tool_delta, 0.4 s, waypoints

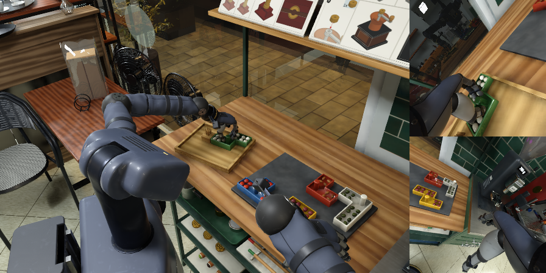R 188 671 438, 0 100 0, 95 0 31, 96, tips 15 -12 123, 21 106 124, 4 106 125, -13 107 122, -28 104 102. L 39 858 1124, 2 99 10, -90 7 -43, 22, tips 14 -27 125, 24 -64 126, 5 -64 126, -10 -42 57, -22 -41 51. Base. Camera 1761, -4 60 80, 100 7 0

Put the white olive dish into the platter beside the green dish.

R500500500 L540478458499501501508t501503500i500495500m501494500r500501505l500501506 B500500500
